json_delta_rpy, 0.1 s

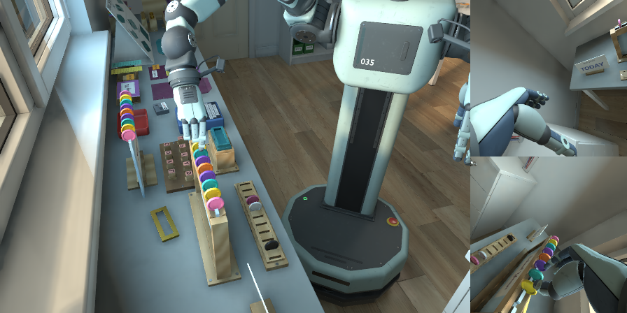R 567 -316 965, 5 3 -100, 81 58 6, 14, tips 13 21 104, 13 58 106, 5 37 62, -8 34 55. L 545 137 1072, 0 0 -100, -100 0 0, 81, tips 13 10 103, 18 -89 104, 3 -89 105, -11 -90 102. Base. Camera 1090 1 1395, -72 -33 -62, -39 92 -3

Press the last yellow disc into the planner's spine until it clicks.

{}
